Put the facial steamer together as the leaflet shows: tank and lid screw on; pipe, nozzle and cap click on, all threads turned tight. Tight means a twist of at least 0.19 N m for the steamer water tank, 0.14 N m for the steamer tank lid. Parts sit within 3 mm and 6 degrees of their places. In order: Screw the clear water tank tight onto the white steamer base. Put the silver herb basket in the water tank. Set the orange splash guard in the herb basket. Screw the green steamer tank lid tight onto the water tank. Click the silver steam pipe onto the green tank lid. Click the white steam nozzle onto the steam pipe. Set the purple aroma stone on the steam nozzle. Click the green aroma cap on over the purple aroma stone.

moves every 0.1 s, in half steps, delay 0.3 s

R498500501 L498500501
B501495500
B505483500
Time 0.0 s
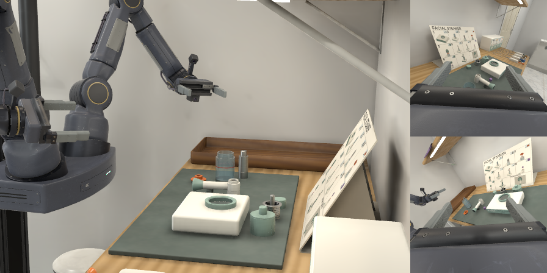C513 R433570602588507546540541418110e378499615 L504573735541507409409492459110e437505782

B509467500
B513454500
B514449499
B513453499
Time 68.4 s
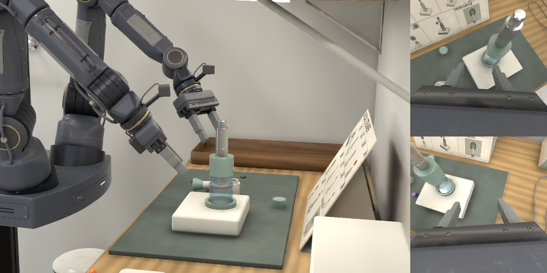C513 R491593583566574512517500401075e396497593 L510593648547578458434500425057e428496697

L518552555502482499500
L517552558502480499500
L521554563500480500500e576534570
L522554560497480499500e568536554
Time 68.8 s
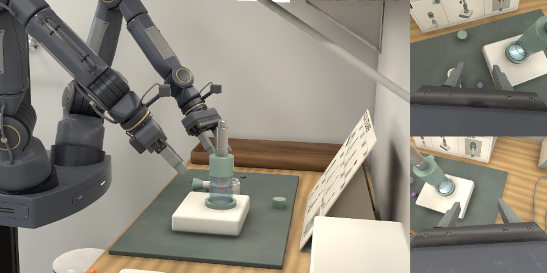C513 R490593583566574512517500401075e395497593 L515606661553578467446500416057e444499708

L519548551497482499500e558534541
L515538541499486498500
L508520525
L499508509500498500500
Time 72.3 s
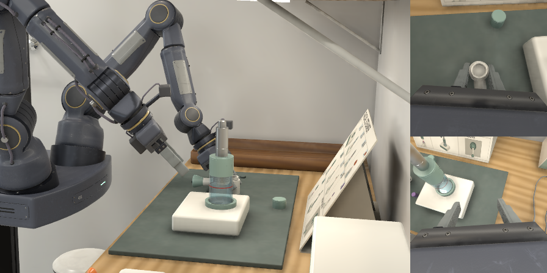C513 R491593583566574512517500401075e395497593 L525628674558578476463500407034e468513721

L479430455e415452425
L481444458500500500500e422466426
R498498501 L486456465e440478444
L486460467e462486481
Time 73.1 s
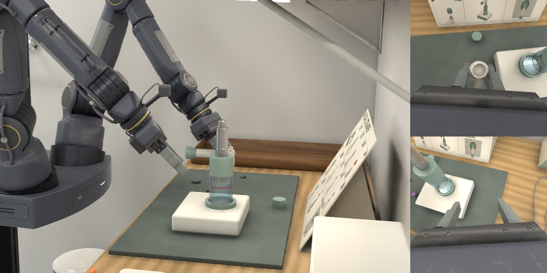C513 R490593583566574512517500401075e395497593 L520605661558578476462500407034e444499706

L464416424501502502500
L466414423
L468416427
L465416426
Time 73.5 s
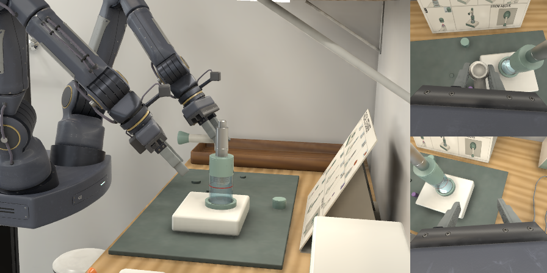C513 R490593583566574512517500401075e395497593 L514590647558578477462500407034e441497712

L466418428
L473436444
L483456464
L493478483500500500500
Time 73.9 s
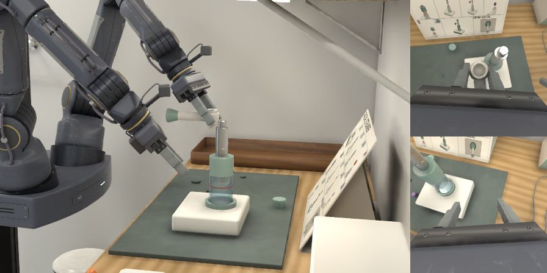C513 R490593583566574512517500401075e395497593 L507572632557578476462500408034e440497709

hold
hold
hold
hold
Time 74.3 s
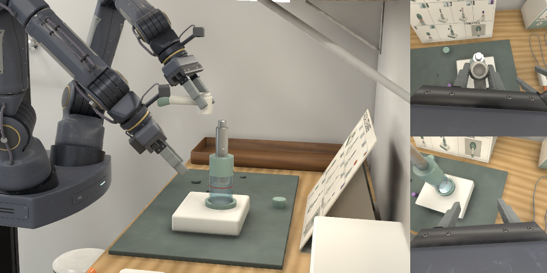C513 R490593583566574512517500401075e395497593 L504565624557579477462501408034e439497707

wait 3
L519498494
L541500485
L549504482498500501500
L540504486
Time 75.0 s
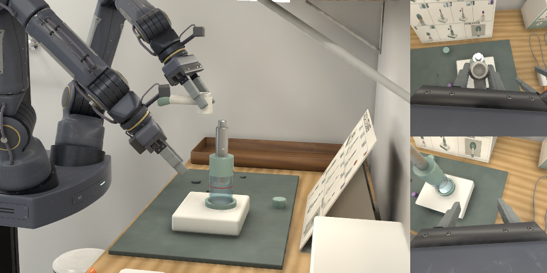C513 R490593583566574512517500401075e395497593 L506564624558578477461501408034e440497706

L523504493
L511506495
L504510498
L501512502
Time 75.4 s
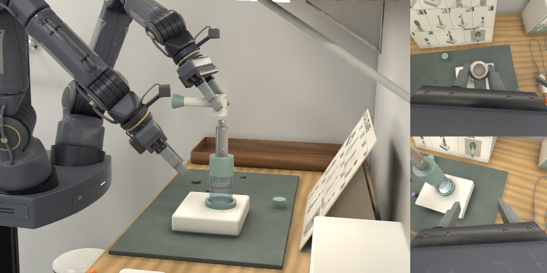C513 R490593583566574512517500401075e395497593 L514566621557579476461500408034e445500702

L497512503
L497512503
L499514503
L499514503e498502490
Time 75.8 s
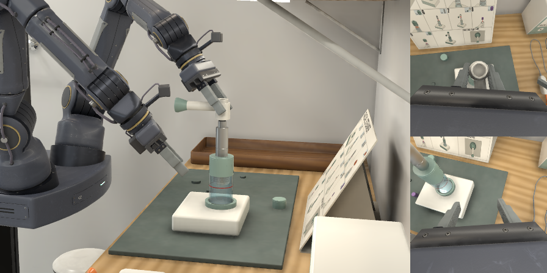C513 R490593583566574512517500401075e395497593 L515568620557578476461500408034e446500701

L499516503
L497518503501500502500
hold
L497510503
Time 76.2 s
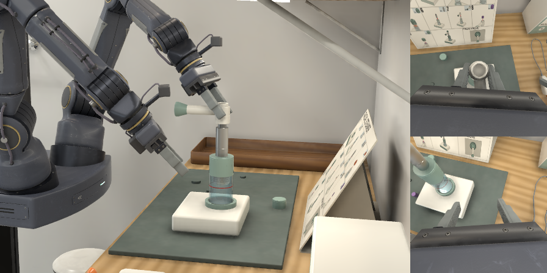C513 R490593583566574512517500401075e395497593 L515570620558578476461500408034e445501700

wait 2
L497518503
L497526503
L497534503
L497538503
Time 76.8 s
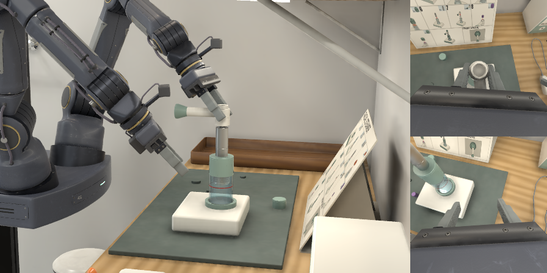C513 R490593583566574512517500401075e395497593 L515571620558578475461499408034e445501700

L497534503
L499536503
L499538503
L499536503
L499526503
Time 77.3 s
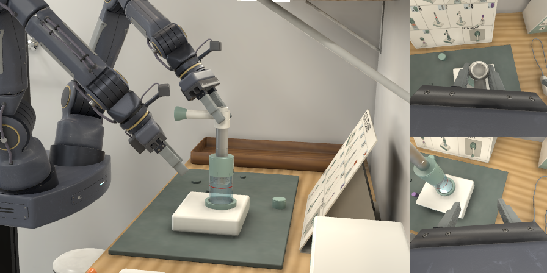C513 R490593583566574512517500401075e396497593 L515573620558577475461499408034e445501700

L499514503
L499502503
L497494503
L497490503
hold
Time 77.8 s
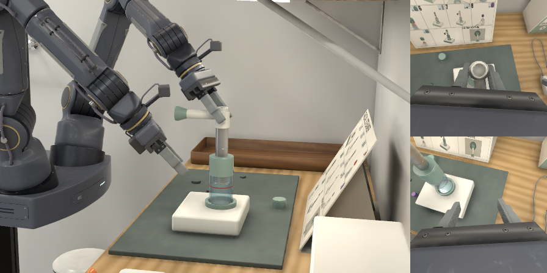C513 R490593583566574512517500401075e395497593 L515573620557578475461499408034e446501700

hold
L497490503500500500521
hold
hold
hold
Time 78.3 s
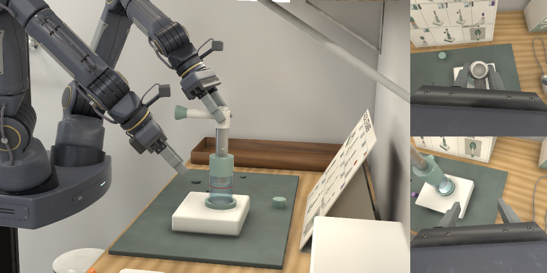C513 R490593583566574512517500401075e395497593 L515573620556579476461500408034e446501700

hold
hold
hold
hold
hold
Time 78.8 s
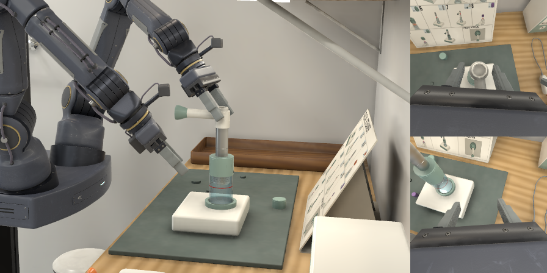C513 R490593583566574512517500401075e395497593 L515571621557579476461499408055e446501700

hold
hold
L498500501
L498502501
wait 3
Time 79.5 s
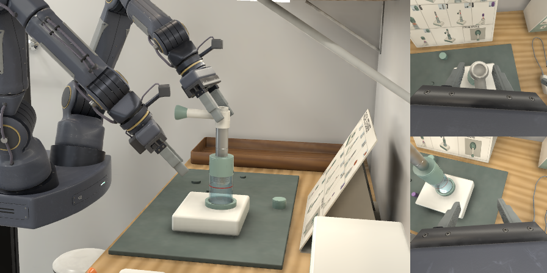C513 R490593583566574512517500401075e395497593 L515572621557579476461500408055e446501700

L486482508
L472464516
L454440530500502500500
L445434546500506500500
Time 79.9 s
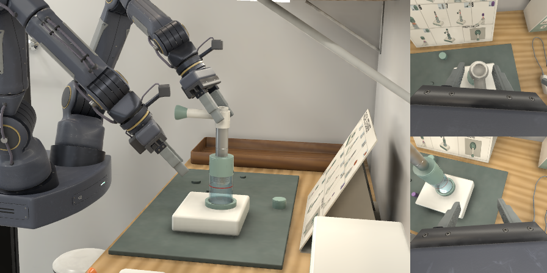C513 R490593583566574512517500401075e395497593 L514571621557579476461500408055e445501701

L457462569501516502500
L479510586501524502500
L496556584502528504500
L498586568501530502500
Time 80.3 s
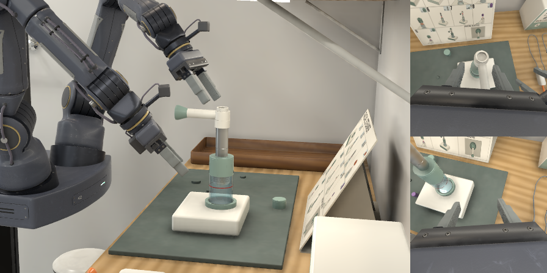C513 R490593583566574512517500402075e395497593 L505560629555579473457500410055e439496714

L496600554501530502500
L497606551500530500500
L496606549500528500500
L496606547497528499500
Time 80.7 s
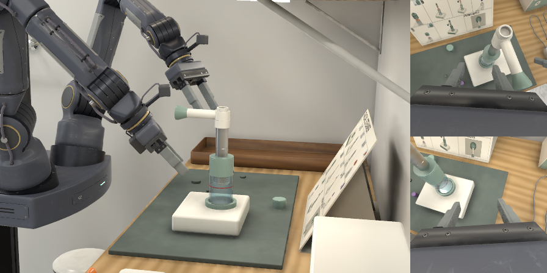C513 R490593583566574512517500401075e395497593 L504576644547580463439500421055e438497726

L496606547497528499500
L497604546497528497500
L497602546496526495500
L497600546496526495500
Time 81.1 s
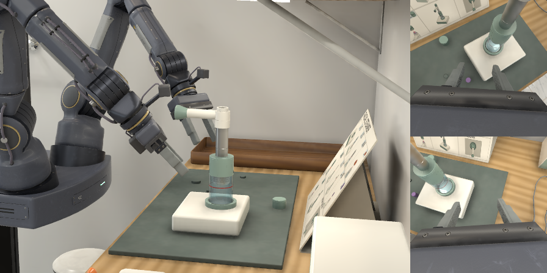C513 R490593583566574512517500401075e395497593 L504596653540579454425499433055e443499728

L497574534497520497500
L498544520497512499500
L497518510
hold
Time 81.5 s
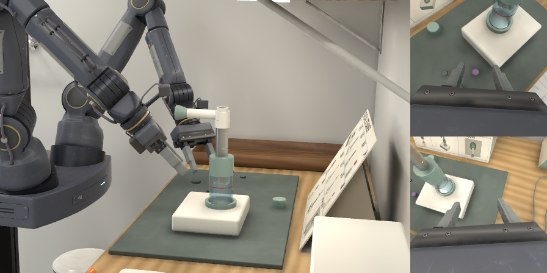C513 R491593583566574512517500401075e395497593 L503618662532577445414500450055e461510735

hold
hold
hold
hold
L499498498
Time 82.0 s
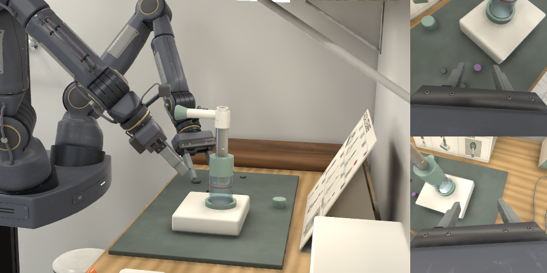C513 R490593583566574512517500401075e395497593 L503620664531577444413500451055e463512736

hold
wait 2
L503516492502500499487
L508536484e533514454
L511548478e543524446
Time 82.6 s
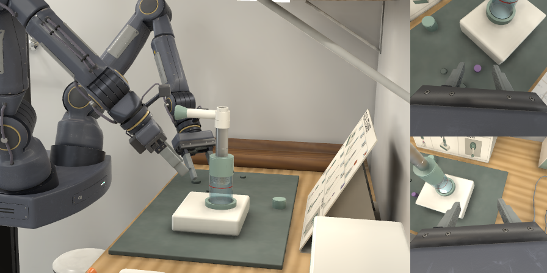C513 R490593583566574512517500401075e395497593 L503620663531577444413500451055e463512736

L507548486e539526452
L503538492e527520461
L499528498e518516475
Le510508487
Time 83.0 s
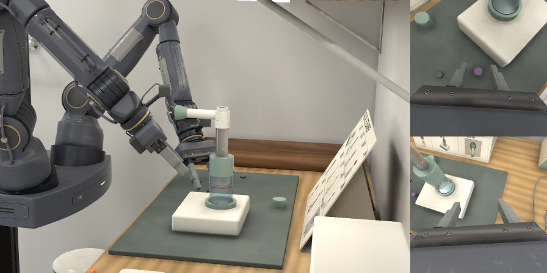C513 R491593583566574512517500401075e395497593 L506629660531577444413500451042e470515726

L498504501
hold
hold
L498498501500500500473
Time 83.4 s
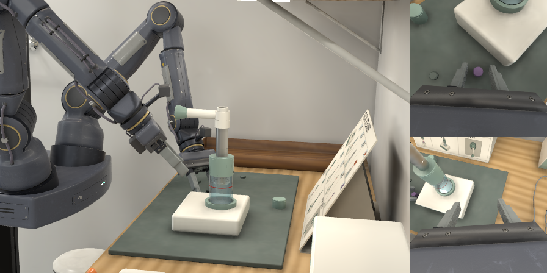C513 R490593583566574512517500401075e395497593 L506633659531577444413500451042e472517723

hold
hold
hold
hold
hold
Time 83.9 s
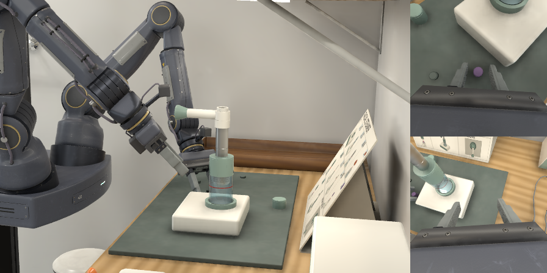C513 R490593583566574512517500401075e395497593 L506633659531577444413500451031e472517723

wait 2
L498474501
L497448499
L497416493500498500500
L497396482500492500500
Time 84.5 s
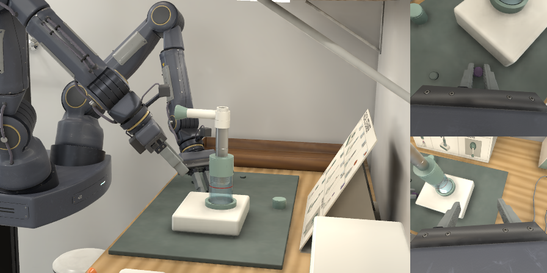C513 R490593583566574512517500401075e395497593 L506633659531577444413500451019e471516724

L499384472501488502500
L498386464501486502500
L499388460501482502500
L497390456502482499500
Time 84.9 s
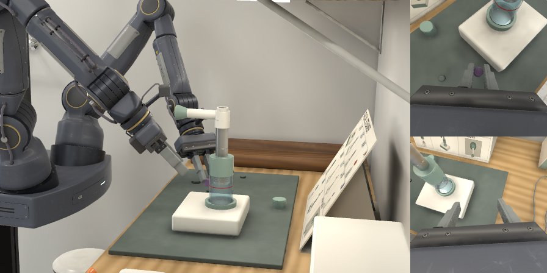C513 R490593583566574512517500401075e395497593 L506615657533577446414500448019e459507731

L498390453502480499500
L498392453500480500500
L497394451500480500500
L498394447499480498500
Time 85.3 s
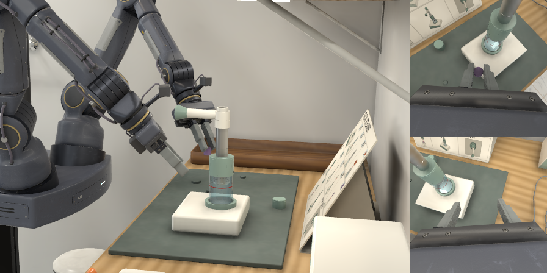C513 R490593583566574512517500401075e396497593 L506592648539578451421501438019e446500730

L498400438499480498500
L497408434497480499500e494496455
L496430443497484499500
L497454460499490498500
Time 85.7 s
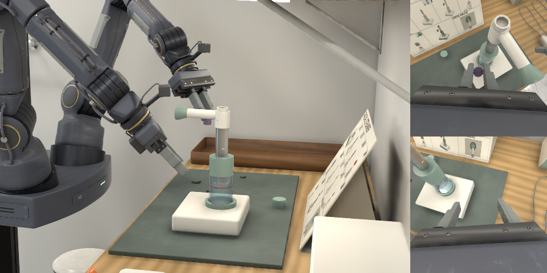C513 R490593583566574512517500401075e396497593 L505570638546578457431501427019e441498725

L499480483
L498494496
hold
hold
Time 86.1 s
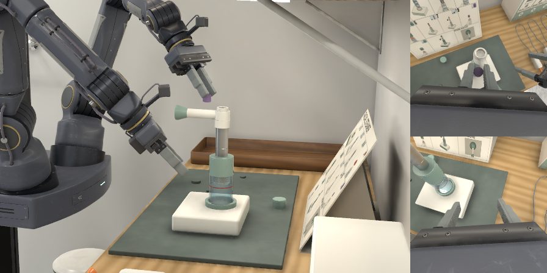C513 R490593583566574512517500402075e395497593 L505558627550577462439500421019e441497719

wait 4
L518500486
L536502472
L541504468
L533502476497500499500
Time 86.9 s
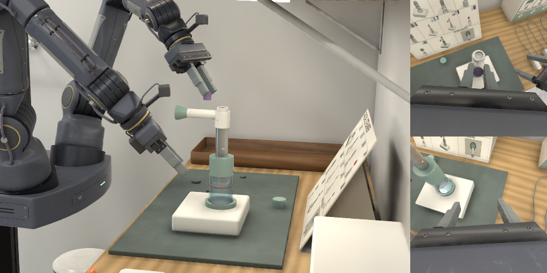C513 R490593583566574512517500401075e395497593 L506557627550577461439500421019e442498717

L520504485
L510506494
L502510499
L500512500
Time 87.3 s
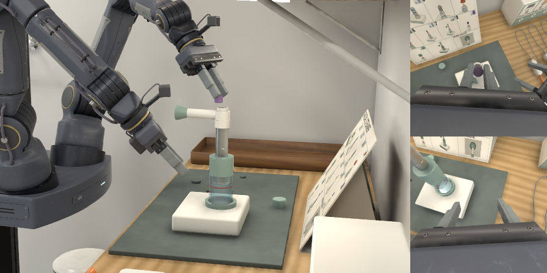C513 R490593583566574512517500401075e395497593 L514559621550577461439500421019e448500712

L499512503
L499510503
L497510503
L496510502
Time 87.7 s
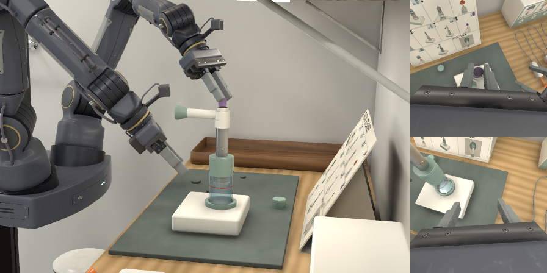C513 R490593583566574512517500401075e395497593 L515561620550577461439500421019e448500711

hold
hold
hold
L498502501500500500538
